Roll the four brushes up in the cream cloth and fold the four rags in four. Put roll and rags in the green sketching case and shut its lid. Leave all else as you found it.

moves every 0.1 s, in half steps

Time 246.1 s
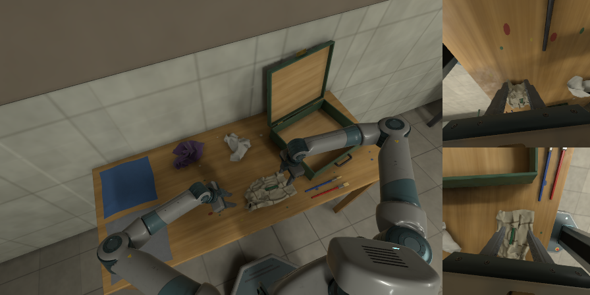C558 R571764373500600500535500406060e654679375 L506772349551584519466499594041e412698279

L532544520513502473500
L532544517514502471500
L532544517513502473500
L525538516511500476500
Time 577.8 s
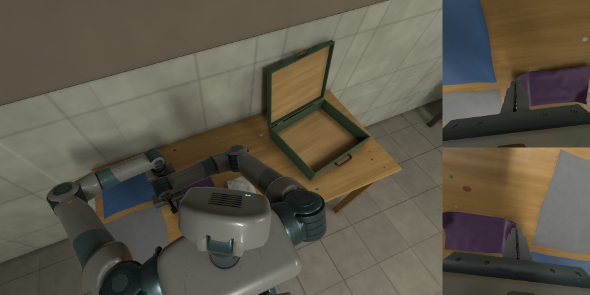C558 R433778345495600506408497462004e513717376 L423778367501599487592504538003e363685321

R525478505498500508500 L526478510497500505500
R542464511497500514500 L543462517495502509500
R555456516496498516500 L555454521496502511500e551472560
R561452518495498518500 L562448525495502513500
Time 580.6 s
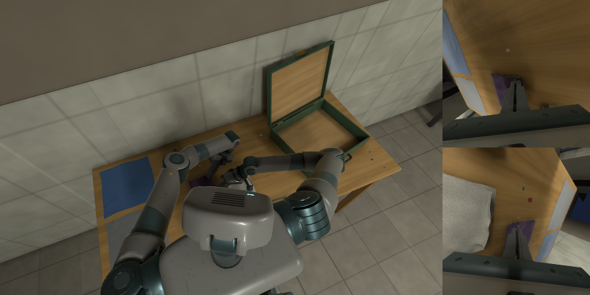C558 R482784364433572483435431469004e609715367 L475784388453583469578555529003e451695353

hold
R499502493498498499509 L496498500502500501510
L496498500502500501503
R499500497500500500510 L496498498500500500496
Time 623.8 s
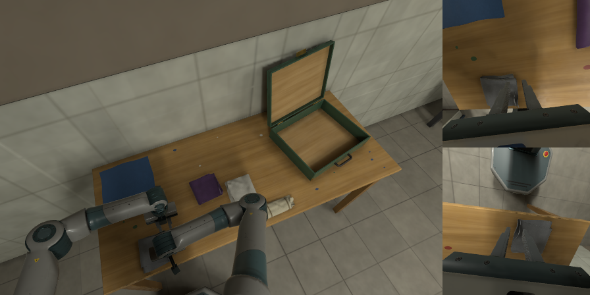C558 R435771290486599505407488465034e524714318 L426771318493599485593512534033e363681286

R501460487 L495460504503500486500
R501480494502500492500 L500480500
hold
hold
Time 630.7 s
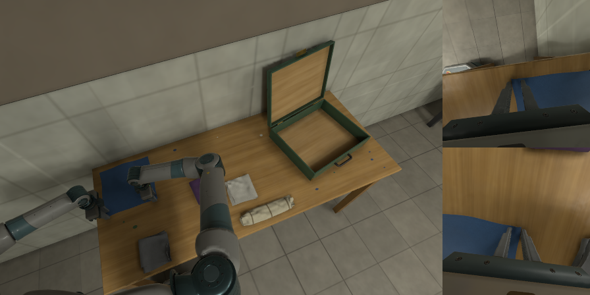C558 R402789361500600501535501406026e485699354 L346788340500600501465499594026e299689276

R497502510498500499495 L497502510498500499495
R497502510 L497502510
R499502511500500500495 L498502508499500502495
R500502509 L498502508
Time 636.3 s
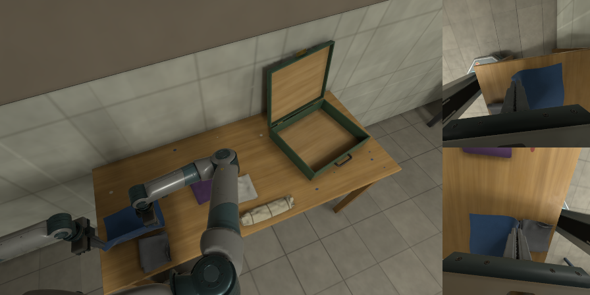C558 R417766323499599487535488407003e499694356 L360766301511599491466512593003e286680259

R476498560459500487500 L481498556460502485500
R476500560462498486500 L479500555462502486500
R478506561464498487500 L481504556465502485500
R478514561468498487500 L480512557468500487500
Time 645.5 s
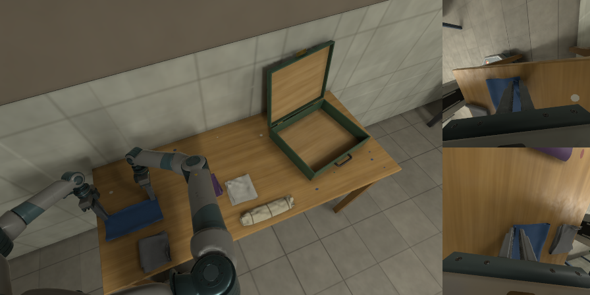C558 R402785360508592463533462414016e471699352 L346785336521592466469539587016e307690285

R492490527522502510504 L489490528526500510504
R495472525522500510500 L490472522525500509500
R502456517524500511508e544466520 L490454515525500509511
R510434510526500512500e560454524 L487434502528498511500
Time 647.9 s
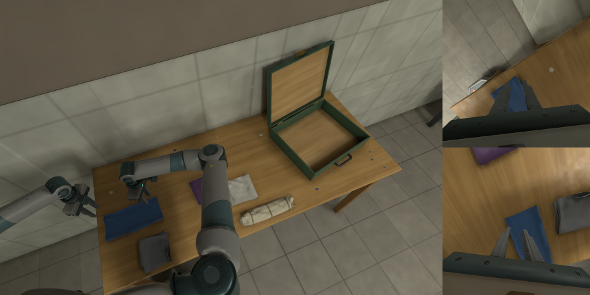C558 R401768351497600496486496401034e488689358 L341768338504600497511503599033e293675273

R492498452502546496500 L499498497504542502500
R492498452502546496503 L502500496504542502503e503492506
R492498452502546496500 L501500498504542502500
R493498455501546498500 L501500498503542504500
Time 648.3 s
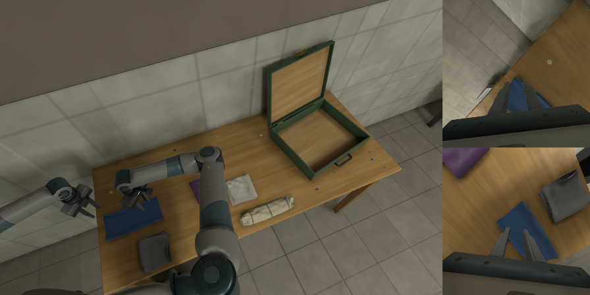C558 R399767343498600498460497408037e485690357 L341768337503600498535501594036e293674273

R493500455502546496500 L501500498503542504500
R492498452502546496500 L502500496504542502500
R489498453502546496500 L502500496504542502500
R485500453503544499500 L502502496504542502500
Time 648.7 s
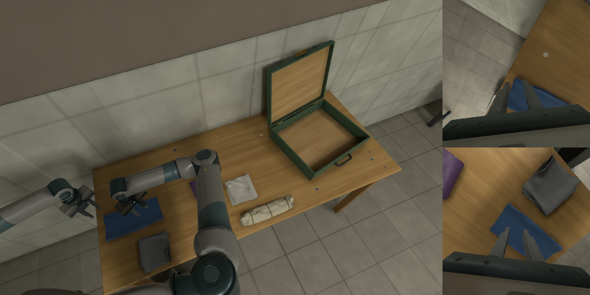C558 R398767336499600500437499422037e481694356 L341769337501600499556500583036e293673273

R470504451504542502500 L505504496502544501500
R454506452505540503500 L508506493500544500500
R441508449504540505500 L511510492497546501500
R434510450506538506500 L511512492497546501503
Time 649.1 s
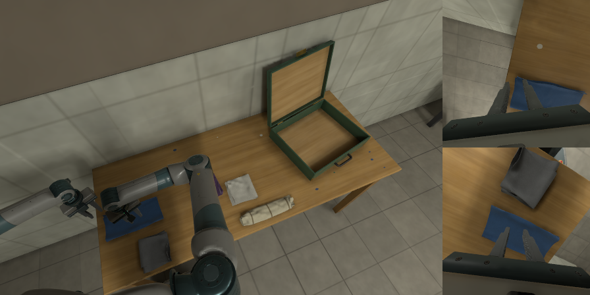C558 R390769328498600502421500439037e474698353 L342770336500600499575501566037e293673273

R430512448508538507500e427526471 L513512493497546501500e512500516
R429512450508538507500e426526469 L514510492498546499500
R429512450508536507500e423526465 L514510492498544499500
R426514452506532506500e422528459 L512514491498540499500
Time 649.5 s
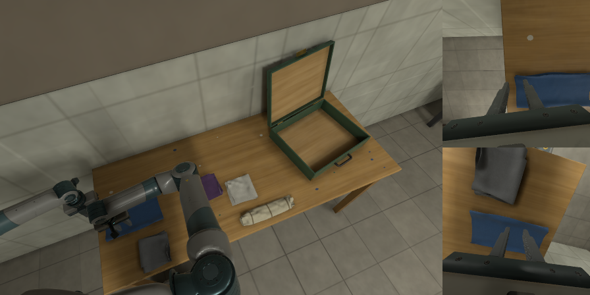C558 R378771320496600507410500457037e461703348 L344772335500600497590501544039e294673275

R418520458505524503500e413520455 L514518492499528497500
R411528463504514500500 L512524491502516496500
R406534467504506497500 L512528491505506496500
R409538471505502496500 L511532488506502494500
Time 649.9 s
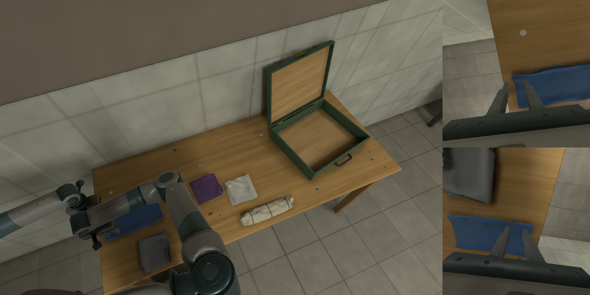C558 R363776314498599510406501465037e446706339 L345777334502600498594499535039e295676275

R433546477 L509542491505500496500
R459554484 L506550494
R483552493 L506552497
R496544498 L504544500
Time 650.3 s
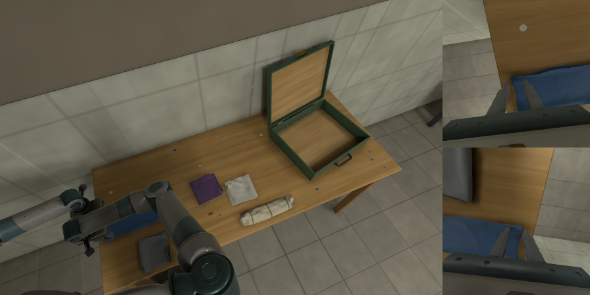C558 R356785311499599511406503466037e437709331 L346785333503600500594497535039e295681274

R501532498 L503532499
R501522498 L501520498
L502510496
R501504498
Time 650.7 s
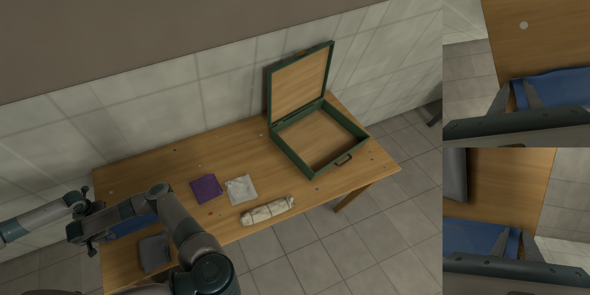C558 R356788311499599511406503465037e437712330 L346788333503600500594497535039e296683274

hold
L503502499
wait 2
R504502500500500500497 L504502497500500500496
R506502501 L505502498
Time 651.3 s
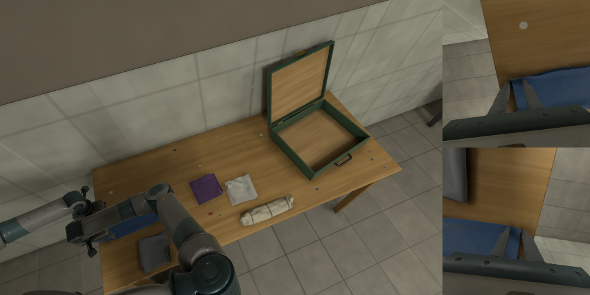C558 R356788311499599511406503465034e437712330 L346788334504600501594496535035e296683274

R506500501500500500495 L507502499500500500494
R508502502e502496505 L507502499
R508502502500500500495 L509502500500500500495
R511502501 L509502500
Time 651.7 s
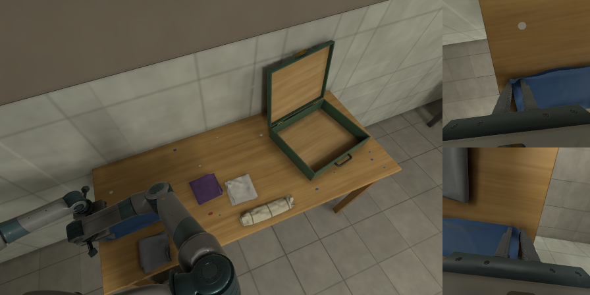C558 R356788312499599511406503465024e437711331 L347788334504600501594496535025e296684274

R511502501500500500495 L509502500500500500495
R512502502501500498500 L511502501
R511502504501500498495 L511502501499500497495
R511502504 L512502502
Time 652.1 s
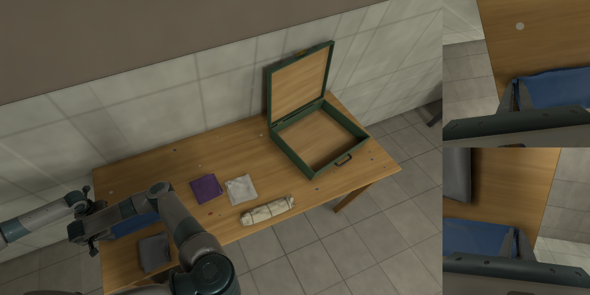C558 R358788312500599512406504465015e438711331 L348788334505600501594495535014e296684275

R511502504499500497495 L511502501501500498495
R511502504 L512502502
R511502504501500498497 L511502501501500498497
R511502504 L511502501
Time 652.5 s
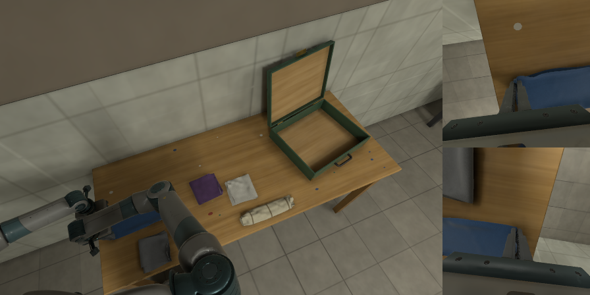C558 R359788312501599511406505465005e438711332 L350788335506600502593494535007e297684275

R510502503501502498497 L509502500498500499497
hold
L507502499500500500500
R506502501500500500500
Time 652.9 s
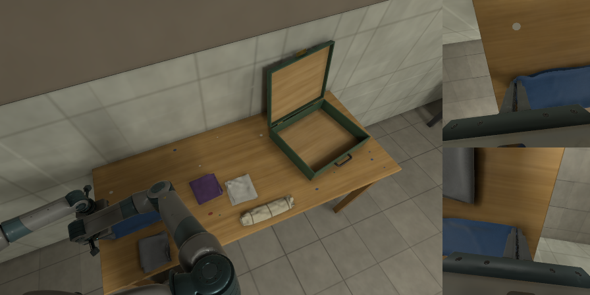C558 R359788313501599512406505466004e438711332 L350788335506600501593494535006e297684275

L503504499
R506502501500500500504 L503502499500500500504
hold
R506498501500500500500 L503500499497500501500
R506494501499500502500 L504494500496500503500
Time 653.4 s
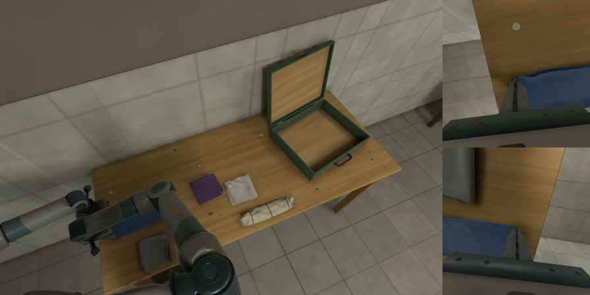C558 R360788313501599511406505465004e439711332 L350788335506600501593494535006e297685275

R506486501497500505500 L506486501493500505500
R508476502495500509500 L508476502492500507500
R512466502495500509500 L512466502489500508500e520474534
R518460505497498510500 L517460502490500506500
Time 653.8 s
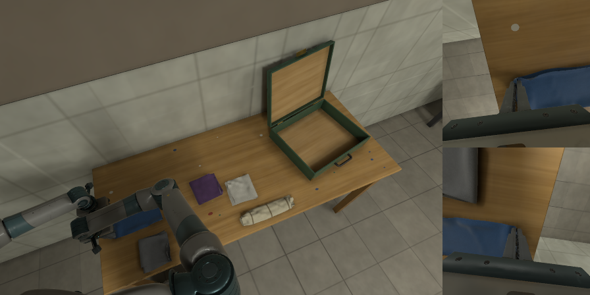C558 R361785313497600510406501465004e442711335 L351786335503600497594498535006e299682279

R524456506499498511500 L524454506490500506500
R529452509500500512500 L529452509490500506500
R539452512499500513500 L538452514491502509500
R549452515497500514500e569484540 L544452515492502511500
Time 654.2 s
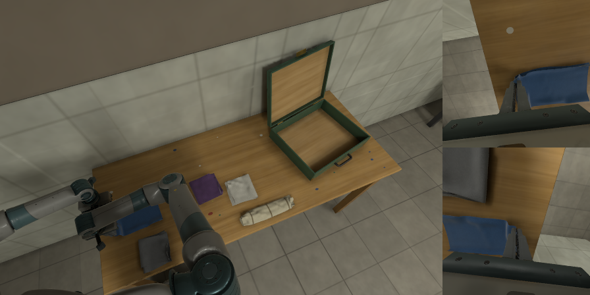C558 R365778315491599509407495465004e450709340 L355778337500600491594503535006e303678285

R554452518494500515500 L552452517493502512500
R557450517493498517500 L556452519494500515500
R553454515493498517500 L552456517495500513500
R547462514495498513500 L544464515496500511500
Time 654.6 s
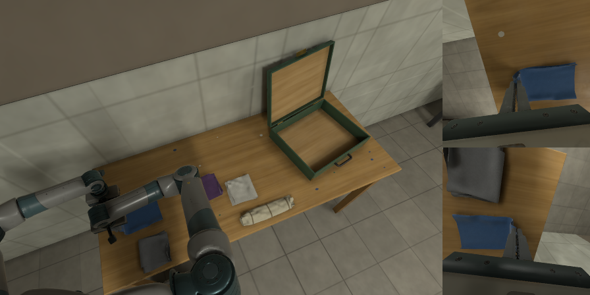C558 R373770318481598506408485464004e464707347 L364771340493599487593511534006e311674293

R534472509497500510500 L530472512498500508500
hold
R509494500499500502500
hold
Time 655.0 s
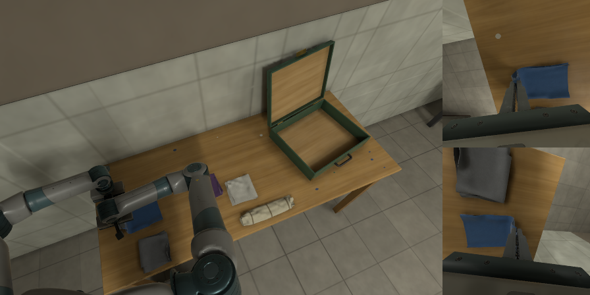C558 R377767320477597505409480465004e471706349 L367768342489598486593515534006e315672297

R501498498 L501498498
hold
R504498497 L504498500
R515496501497500505500 L514498503499500506500
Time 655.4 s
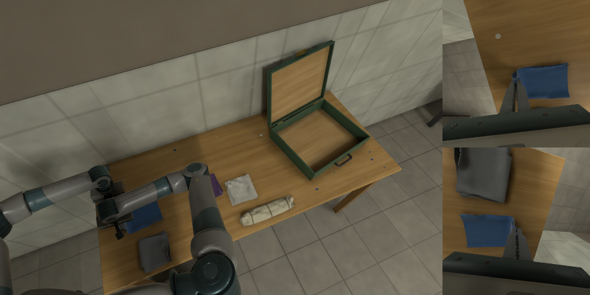C558 R377767320477597504409480465004e471706349 L368767342489598486593515534006e315672297

R529496509496500511500 L527496508497500510500
R549496515492498518500 L544494515494502515500
R562494520491498525500 L559492521493502521500
R569494524489498528500 L566494525492502523500e611498563
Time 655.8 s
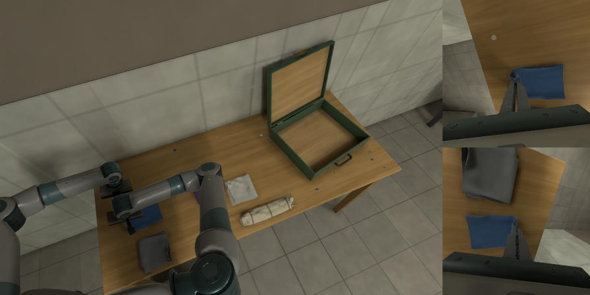C558 R385767323467595500411470465004e484708350 L375767344481597483591524533006e324672303

R572496523488498530500 L569496524493502526500
R570504522488498530500e651510482 L566504525493502526500
R566516520490498531500e647510473 L563514523491502525500
R562524520490498531500 L561524522491502525500
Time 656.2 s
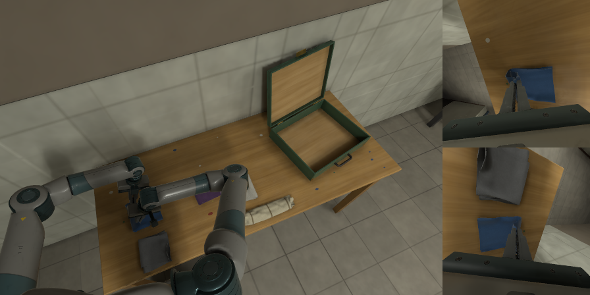C558 R396768327452587494419453467004e509710348 L385768349468592477587538530006e344673313

R562530520490498531500 L559528521491502525500
R557534517489498528500 L554534518494502524500
R549536515490498526500 L546536516495502522500
R538540510491498525500 L534542512496502520500
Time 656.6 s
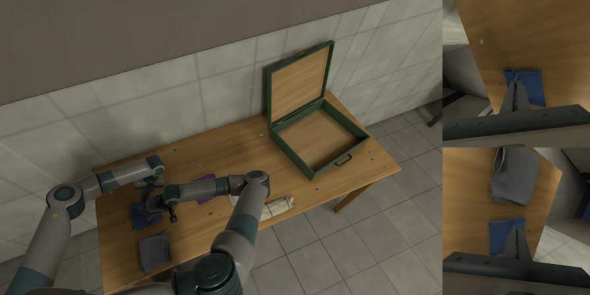C558 R405774330439578488428438469004e529712341 L395774352456585473581551528006e365680317

R527544508492500523500 L525544509495502518500
R522546505493500517500 L519544506497502514500
R519544503496500511500 L515540506499502511500
R514536503 L511532504
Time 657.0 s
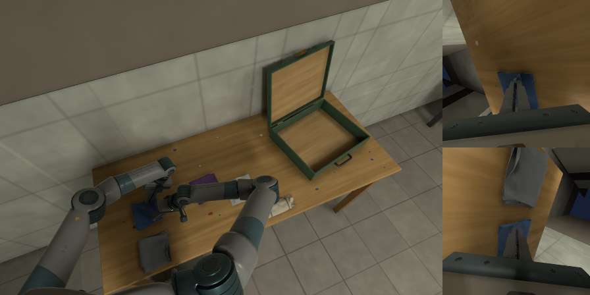C558 R409781332431571486434430471004e537713336 L398782354449581470577558526006e381688316

R509528500 L508524502
L503514499
R500508496
hold
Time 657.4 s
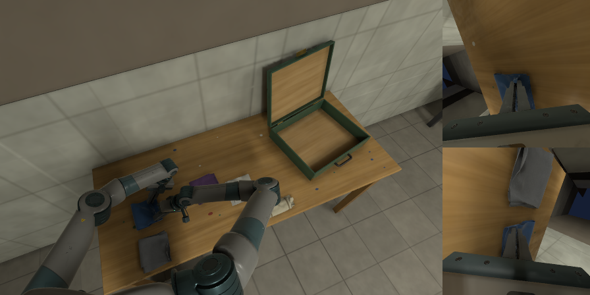C558 R410783332431571486435430471004e538714335 L399784354448581471577558526006e385691315

hold
hold
R500500496500500500510 L499498497500500500507
R500500496500500500503
R499500497500500500496 L499498497500500500510
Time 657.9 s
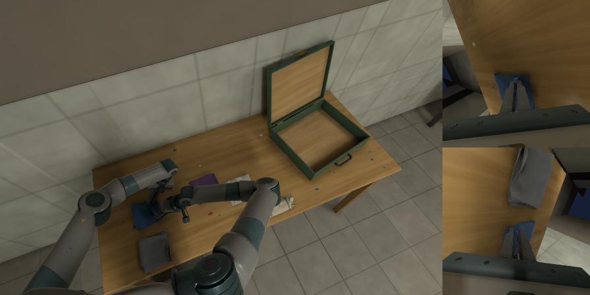C558 R410784332431570486435430471005e539714334 L399784354448581471577559526006e385691315

R499500497 L502498496500500500504
R501500498
L502498496501500498497
hold
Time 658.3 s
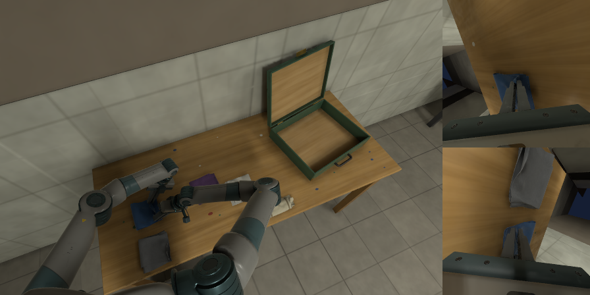C558 R410784332431570486435430471009e539714334 L399784354448581471577559526006e385692315

L499498497500500500504
R499498497500500500507 L499498497500500500509
hold
R501498498501500498500 L501498498501500498503
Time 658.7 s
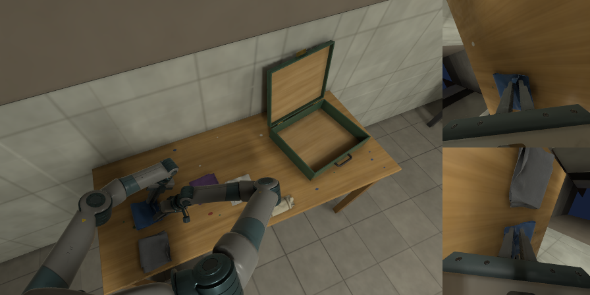C558 R410784332430570485435430471016e539714334 L399784354449581471577558526015e385692315

R504498500502500492500 L504498500504500493500
R511498501504500484500 L511500501506500485500
R514500503510500474500 L514500503509498480500e459482505
R518504505513502464503 L518502505510498474500
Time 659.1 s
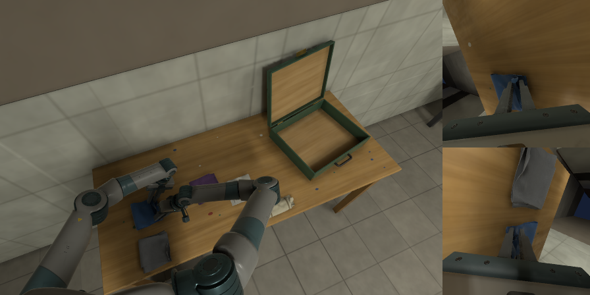C558 R412784333436576487430435470016e537714336 L401785355454584473581553527018e381690315

R518506505516502459500 L518502505510498474500
R518506505516504459500 L519504503509498475500
R521502507514504462500e448486533 L522502505509500480500
R525500509513502468500 L526498507508500482500
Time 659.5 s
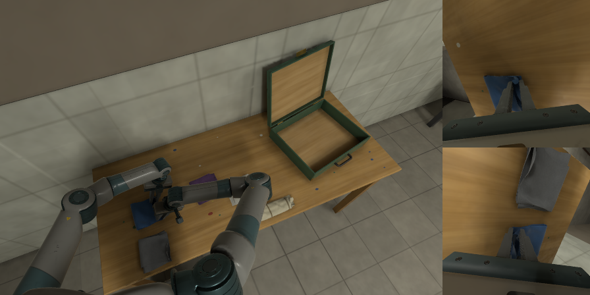C558 R415785334454589495417455466019e530713340 L404785356466591478587540530018e373688316

R531496510510502474500 L529494509507500483500
R532490508508502477503 L528488511506498481504
R528474504508502477500 L522474510507498479500
R517456498509502475508 L512456511508498477507
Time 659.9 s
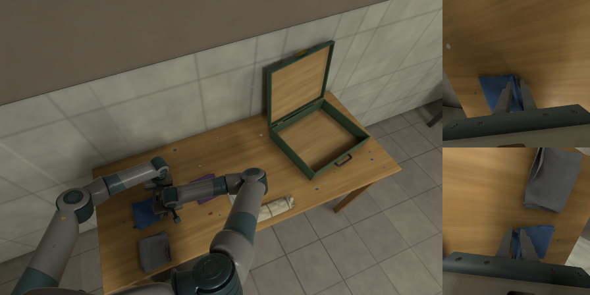C558 R420784336467594500411469465022e526710343 L409784358476595481590529532022e369687316

R510436490510500474500 L500436512510498474500e423458499
R505424482511500472504 L493422512511498472505
R503424481510502474500 L489422512510498474500
R501432482508502477500 L491432509508500477500
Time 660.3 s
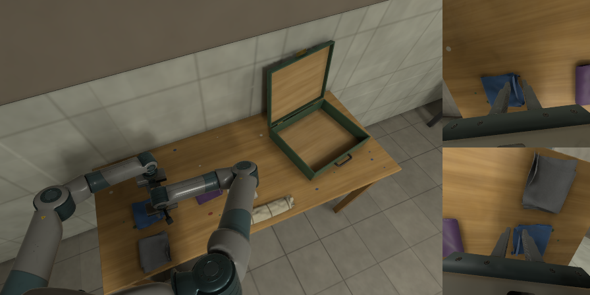C558 R422773334481598506408485464033e517705349 L408773361490599487593514534033e355679315

R501454487504502484500 L494454503506500485500
R502476492503500490500
hold
hold
